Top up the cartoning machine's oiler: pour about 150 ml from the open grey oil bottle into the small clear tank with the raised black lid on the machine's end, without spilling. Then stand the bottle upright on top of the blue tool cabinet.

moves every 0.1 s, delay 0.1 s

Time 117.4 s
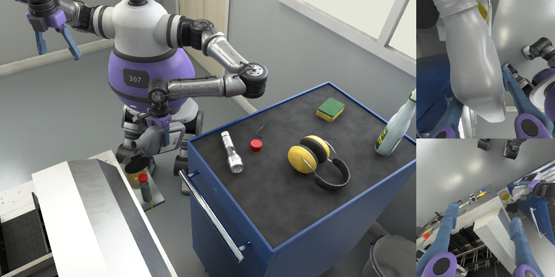C546 R394625456500600500597500476100e349598516 L458715457496600496428500570055e539657472

L503501503509500491500
L502501502508500492500
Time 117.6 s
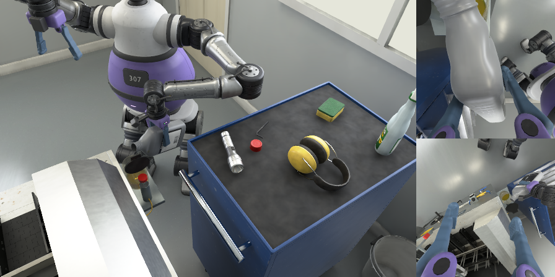C546 R394625456500600500597500476100e349597516 L458715458503600503428500570055e536657470

L501499502507500493500
L501497501505500495500
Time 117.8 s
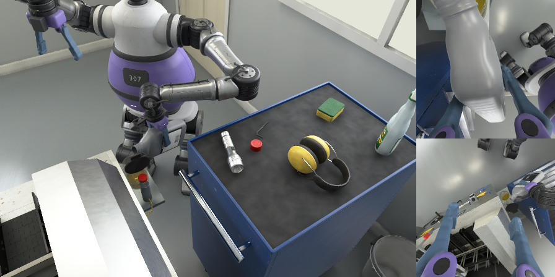C546 R394625456500600500597500476100e349597516 L459716458508599509428500570055e533657469

L501497501503500497500
hold
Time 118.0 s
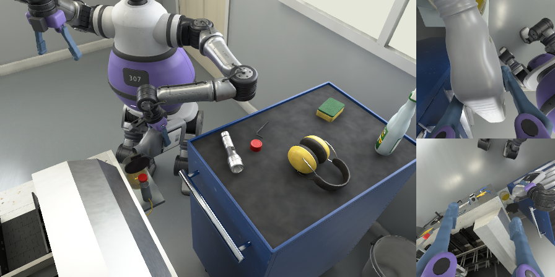C546 R394625456500600500597500476100e349597516 L459715458511599511428500570055e531657468

hold
hold
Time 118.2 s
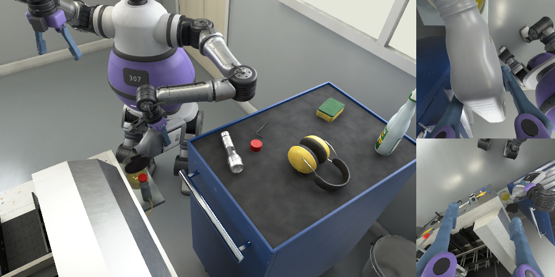C546 R394625456500600500597500476100e349597516 L459715458511599511428500570055e531657468

hold
L500496500502500498500
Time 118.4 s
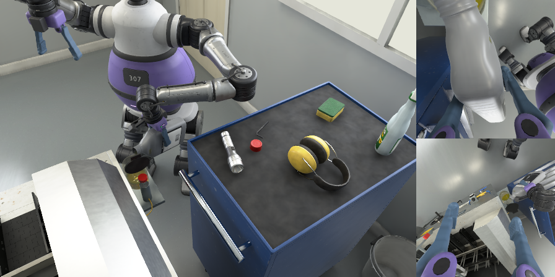C546 R394625456500600500597500476100e349597516 L459715458511599511428500570055e531657468

L500495501504500496500
L500496501504500496500
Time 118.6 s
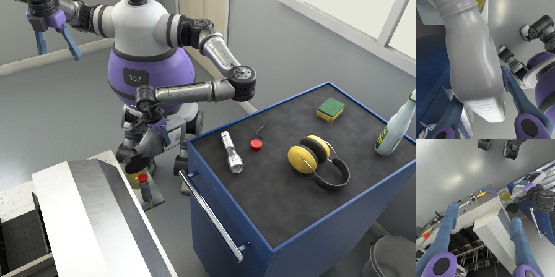C546 R394625456500600500597500476100e349597516 L459715458514598514428500570055e530657467

L500496500503500497500
L500497500502500498500
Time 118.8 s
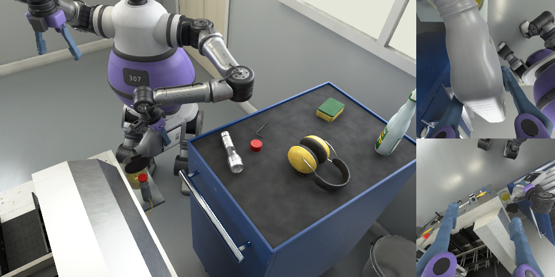C546 R394625456500600500597500476100e349597516 L459715458516597516428500570055e529657467

hold
hold
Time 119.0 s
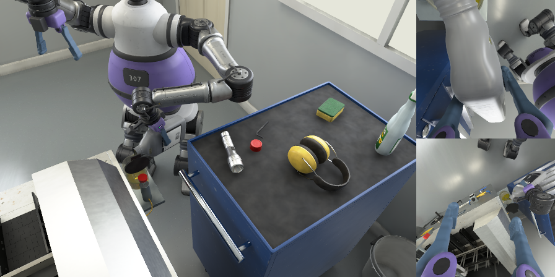C546 R394625456500600500597500476100e349597516 L459714458517597517428500570055e528657466

hold
hold
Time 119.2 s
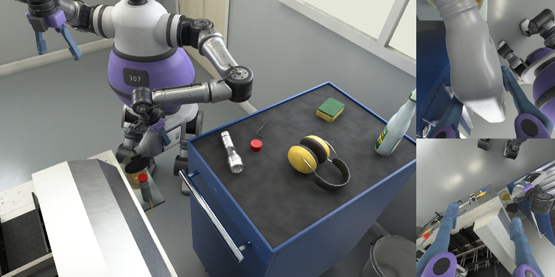C546 R394625456500600500597500476100e349597516 L459714458517597517428500570055e528657466

hold
hold
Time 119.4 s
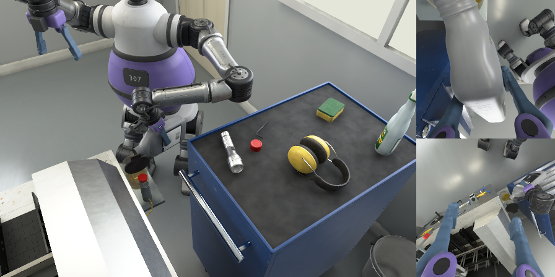C546 R394625456500600500597500476100e349597516 L459714458517597517428500570055e528657466

L500497500502500498500
L500496500503500497500
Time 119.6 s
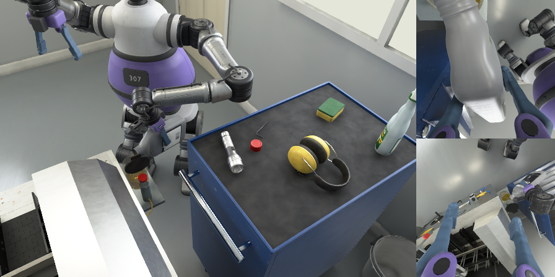C546 R394625456500600500597500476100e349597516 L459714458518597518428500570055e527657466

L499496500502500498500
L500496500502500498500
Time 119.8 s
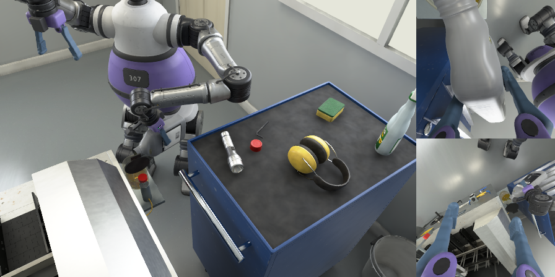C546 R394625456500600500597500476100e349597516 L459714458519596520428500570055e526656466

hold
hold
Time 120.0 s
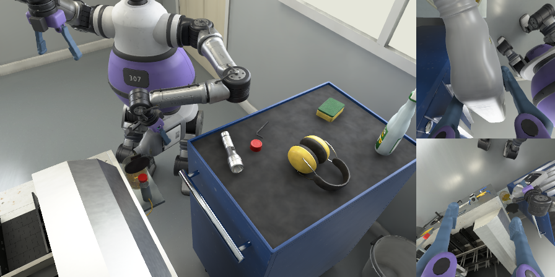C546 R394625456500600500597500476100e349597516 L459713458521596521428500570055e526656465

hold
hold
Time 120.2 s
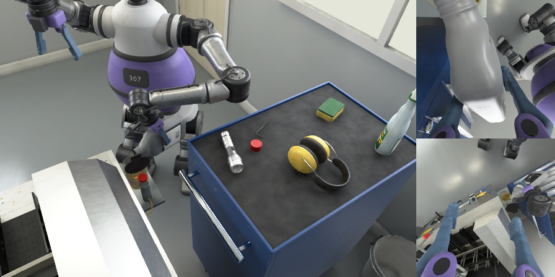C546 R394625456500600500597500476100e349597516 L459713458521596521428500570055e526656465

hold
hold
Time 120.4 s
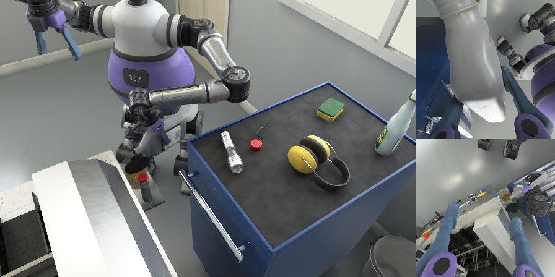C546 R394625456500600500597500476100e349597516 L459713458521596521428500570055e526656466

hold
hold
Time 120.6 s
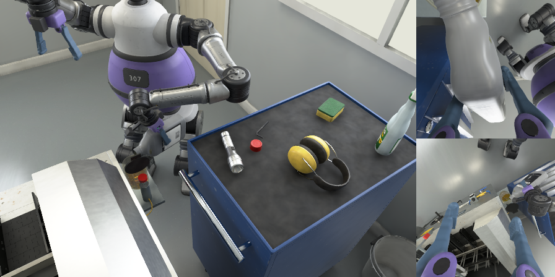C546 R394625456500600500597500476100e349597516 L459713458521596521428500570055e526656466

hold
hold
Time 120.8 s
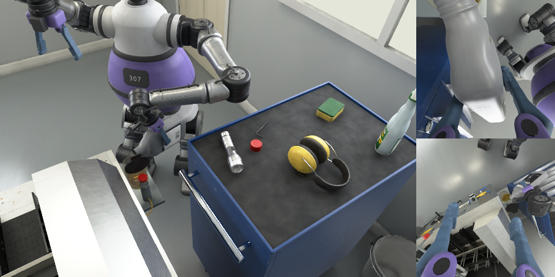C546 R394625456500600500597500476100e349597516 L459713458520596521428500570055e526656466

hold
hold
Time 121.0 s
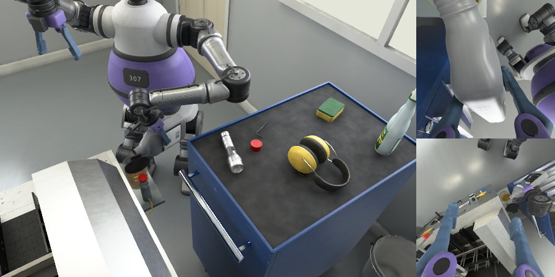C546 R394625456500600500597500476100e349597516 L459713458520596521428500570055e526656466

hold
hold
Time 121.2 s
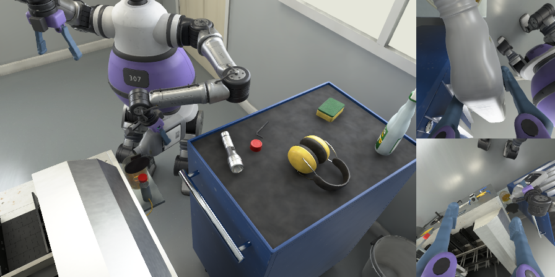C546 R394625456500600500597500476100e349597516 L459713458520596521428500570055e526656466

hold
hold
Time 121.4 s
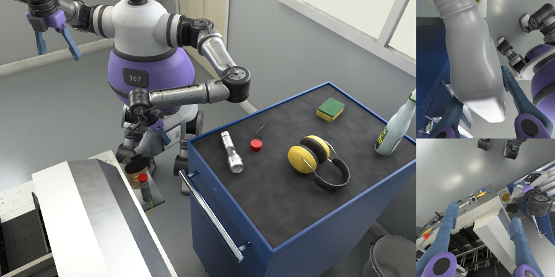C546 R394625456500600500597500476100e349597516 L459713458520596521428500570055e526656466

L499500500498500503500e506497502
L499502500494500506500e513498505
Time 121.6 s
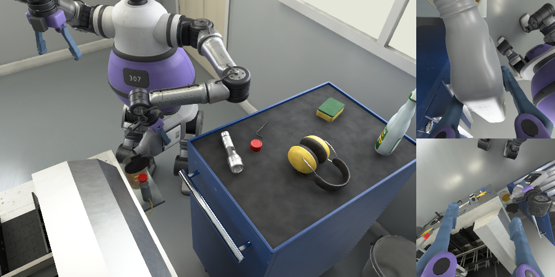C546 R394625456500600500597500476100e349598516 L459714458518596519428500570055e527656466

L500503500492500507500
L499502499491500509500
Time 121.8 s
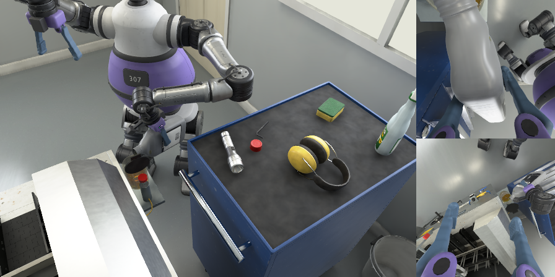C546 R394625456500600500597500476100e349598516 L459715458513598513428500570055e530656467

L498500499490500510500
L498498498491500509500
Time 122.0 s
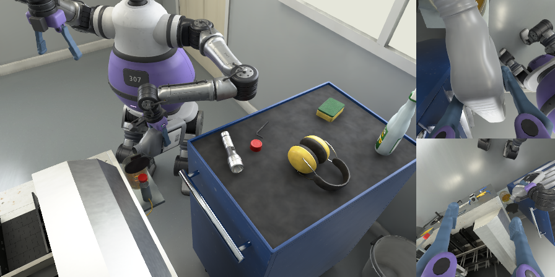C546 R394625456500600500597500476100e349598516 L459715458505600505428500570055e535657470

L498495498493500507500
L498495499495500505500
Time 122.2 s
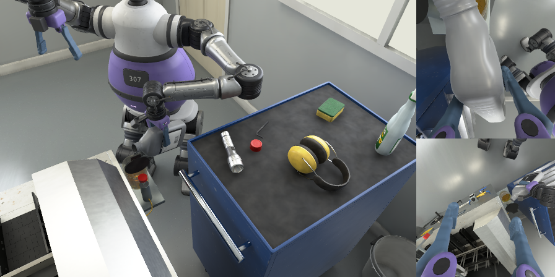C546 R394625456500600500597500476100e349598516 L458715457499600499428500570055e538657471

L499496499
hold
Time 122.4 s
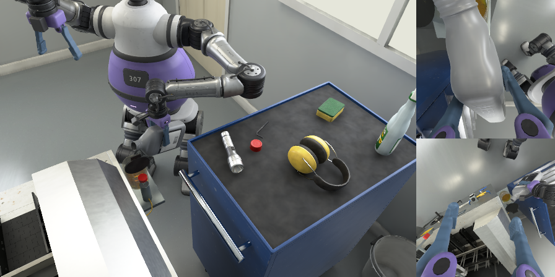C546 R394625456500600500597500476100e349598516 L458714457496600497429500570055e539657472

L500498500500500500500
hold
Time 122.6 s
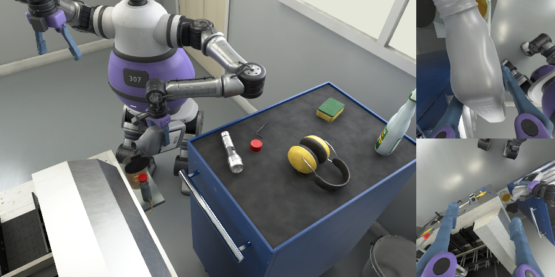C546 R394625456500600500597500476100e349598516 L458714457496600497429500570055e539657472

hold
hold
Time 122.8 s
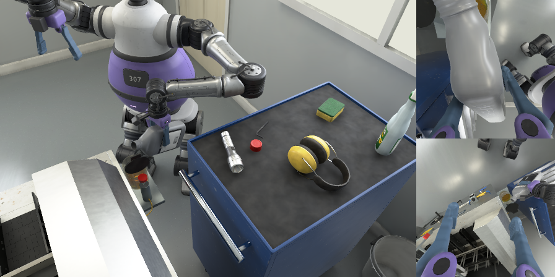C546 R394625456500600500597500476100e349598516 L458714457496600496428500570055e539657472

hold
hold
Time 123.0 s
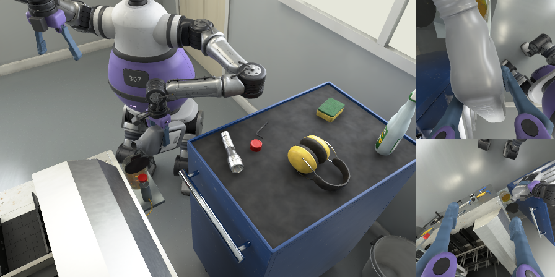C546 R394625456500600500597500476100e349598516 L458714457496600496428500570055e539657472

L499498500499500501500
L499497499497500503500
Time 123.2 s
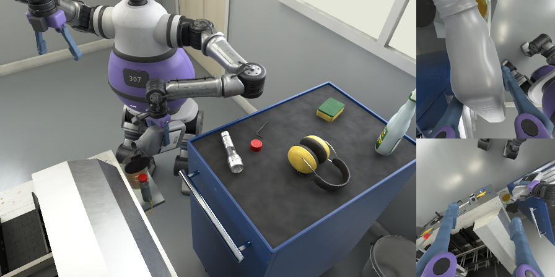C546 R394625456500600500597500476100e349598516 L458714457495600496428500570055e539657472

L500490499494499505500
L500481498492498507500
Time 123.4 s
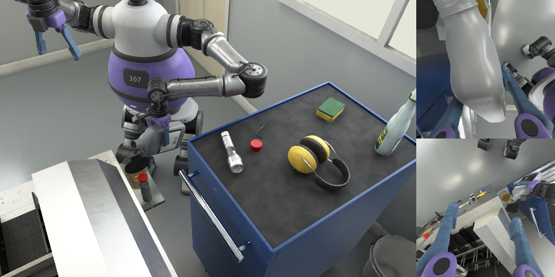C546 R394625456500600500597500476100e349598516 L458713457491599491428500569055e542657474

L501468496490497510500
L504459495488496511500e523486517
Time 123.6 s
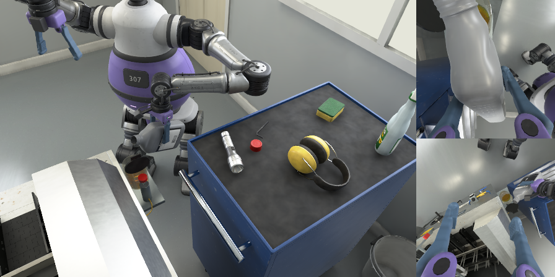C546 R394625456500600500597500476100e349598516 L458707456484597483427500568055e546655477

L507455492487496511500e524485520
L508454490488496510500e521488519
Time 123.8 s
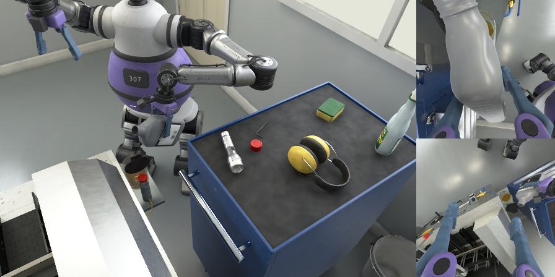C546 R394625456500600500597500476100e349598516 L459697454476593473424500566055e551652481

L510454486488495510500e520490520
L513454482487494510500
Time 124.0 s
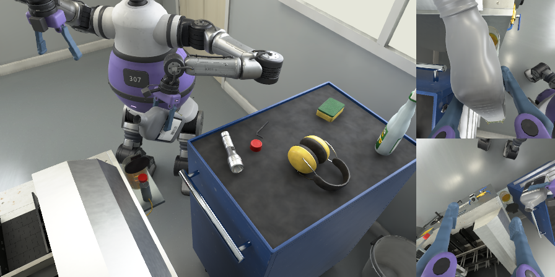C546 R394625456500600500597500476100e349598516 L461687451470588463422500563055e556650485

L517456480487494509500
L521458477487494509500
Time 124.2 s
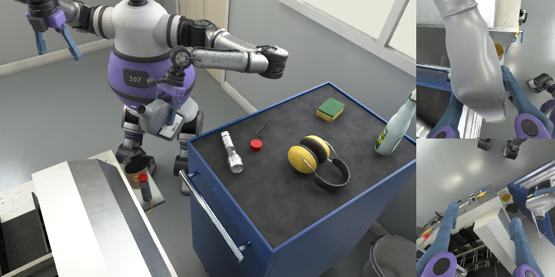C546 R394625456500600500597500476100e349598516 L465677447466581453419500559055e560649490

L525462473488494508500
L529466472488493507500
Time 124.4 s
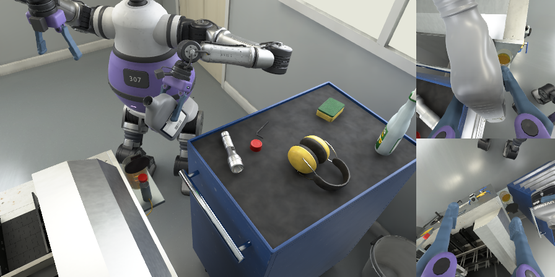C546 R394625456500600500597500476100e349598516 L470669440463574444417500555055e564649496

L532470471489493507500
L534474470490493506500
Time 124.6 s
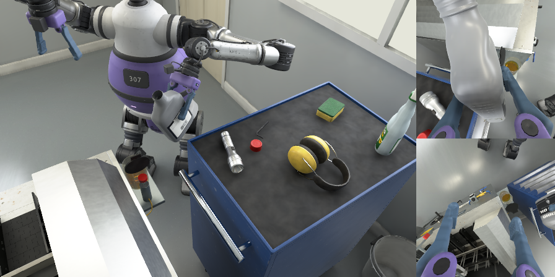C546 R394625456500600500597500476100e349598516 L477662434462567436414500551055e568649501

L536478469491493505500
L537481469491493504500
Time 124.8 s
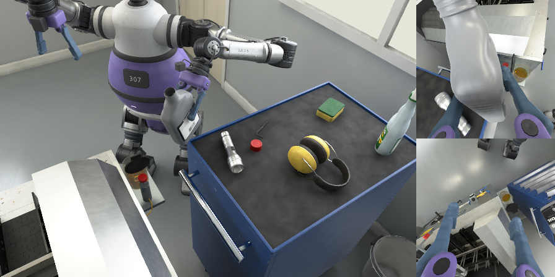C546 R394625456500600500597500476100e349598516 L485657427463561429411500546055e570650505

L538484468492493503500
L539486469493493503500
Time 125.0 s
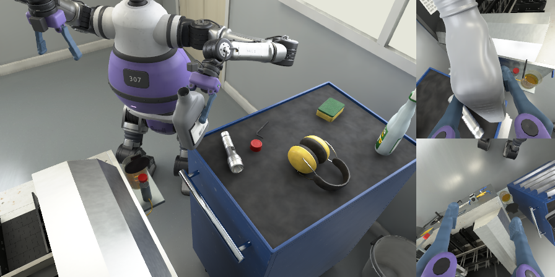C546 R394625456500600500597500476100e349598516 L494654419466555424409500541055e572650509

L540489469493493503500
L540491469493493502500
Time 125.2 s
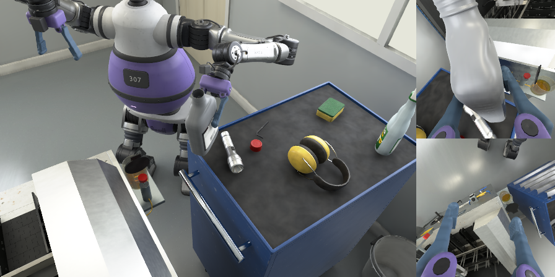C546 R394625456500600500597500476100e349598516 L503652412468550419407500536055e573651511

L540494469494493502500
L540497469495493501500
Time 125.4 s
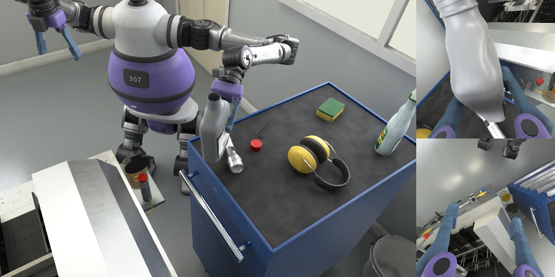C546 R394625456500600500597500476100e349598516 L512650405472546416405500531055e573651512

L540499469495493501500
L540502469496493501500
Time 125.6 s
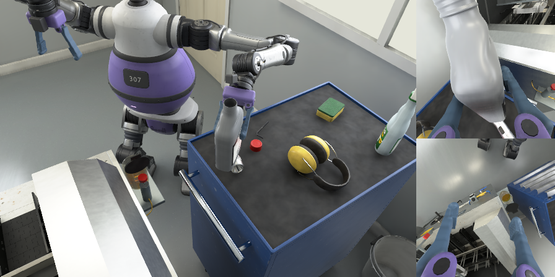C546 R394625456500600500597500476100e349598516 L521651397476542413404500526055e573652512

L540505470497494501500
L539508470497494501500e496499493
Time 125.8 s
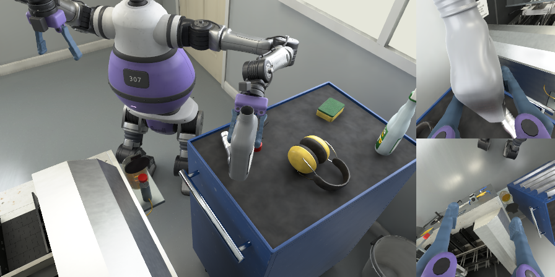C546 R394625456500600500597500476100e349598516 L530652390480540411402500522055e572652510

L537511471497493500500e495499491
L535514473498493500500e494501489
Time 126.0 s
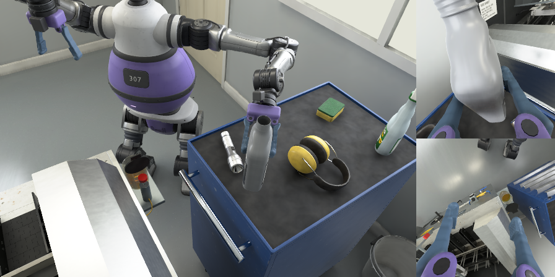C546 R394624456500600500597500476100e349598516 L537654385483538409402500518055e572652509

L531518476499494500500e495503489
L526520479499495500500e496503490
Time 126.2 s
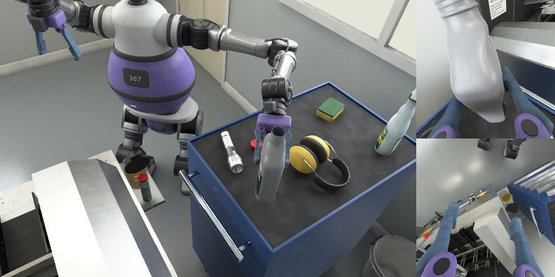C546 R394625456500600500597500476100e349597516 L546659378489537408401500512055e570652506

L519521485499496500500e497504492
L512521490e498503493
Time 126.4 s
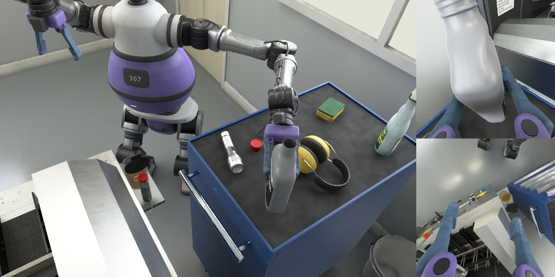C546 R394625456500600500597500476100e349598516 L551664374492536407400501509055e569653504

L506518494500499500500
L503514497
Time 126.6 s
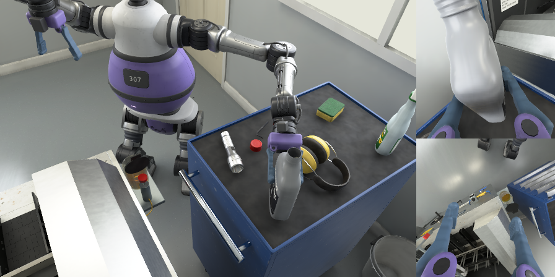C546 R394625456500600500597500476100e349598516 L553667373493536407400501508055e569653503

L501510499500499501500
L500506500
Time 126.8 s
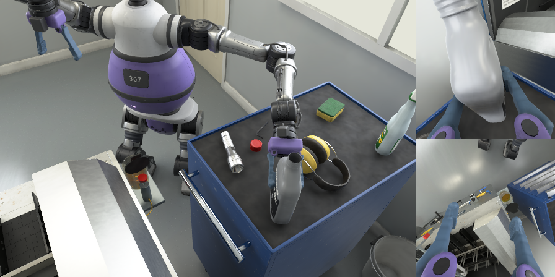C546 R394625456500600500597500476100e349598516 L554671372493537407400500508055e569654503

L499503501500500500500
hold
